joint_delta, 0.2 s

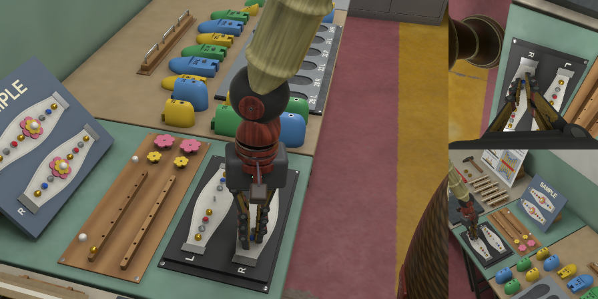R joints 5 12 45 106 0 17 70, 448 -32 33, 0 0 -100, 96 26 0, 9. Torso joints 258. Camera 362 523 651, 19 -77 -62, -97 -23 0

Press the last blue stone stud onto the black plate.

R500503504499503493497491 T499
